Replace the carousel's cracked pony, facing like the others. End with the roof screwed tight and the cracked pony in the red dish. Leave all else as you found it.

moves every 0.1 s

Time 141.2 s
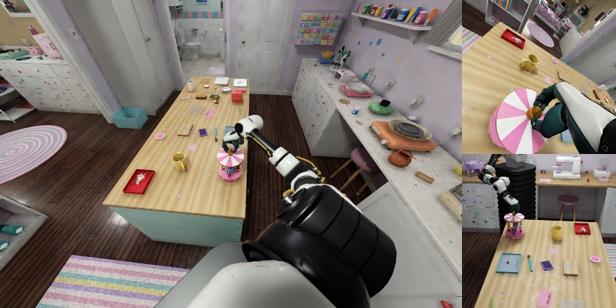C547 R499652397501600500408501540020t514529623i524565625m506563624r490540563l479540557e558608319 E456547

R499500499500545500500t502512497i499493498m500495498r500500497l500500498
R499500499500546500500t503514497i499492498m500494498r500500497l500500498
R499500499501548500500t503514496l500500498
R499501500501553500500t504516496i498491498m500493498r500501497l500501498
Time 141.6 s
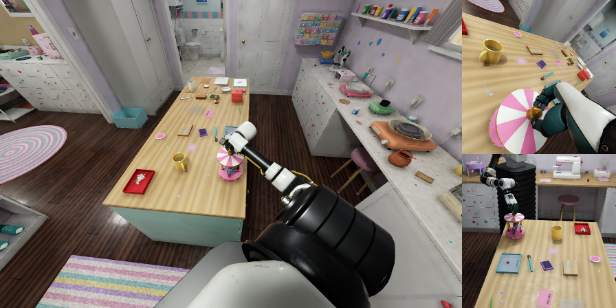C547 R499651396500600500459500591019t514530624i524564625m506562625r490540559l479540554e556616310 E456547

R499501500500557499500l500501498
R499501500500559499500
R499501500500559499500r500501499l500501498
R499501500500559499500
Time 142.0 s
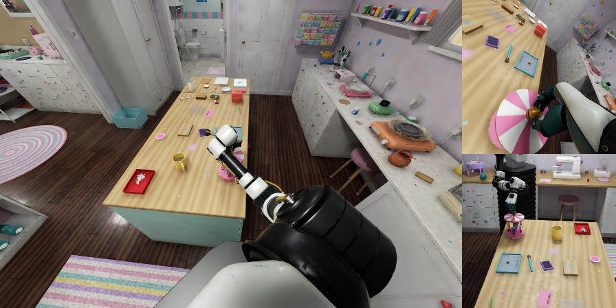C547 R499652397499600500530500595019t514529624i523563625m506561625r490541557l478541552e533625307 E456547

R499501500499558498500
R499501500499559498500t504517495m500496498r499501499
R499501499499558499500
R499501499499555499500
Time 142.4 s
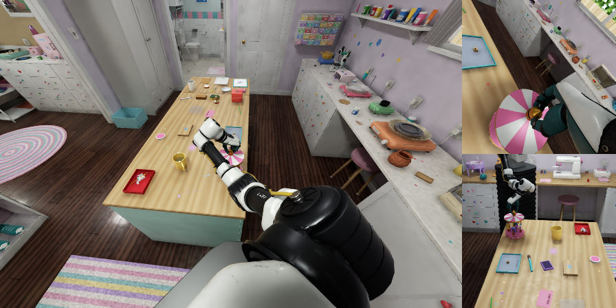C547 R499652397499600500594501533019t514529624i523563625m506561624r490543556l478542551e511617314 E456547

R499500499499549499500
R499500499499531499500
R500500499499513499500
hold
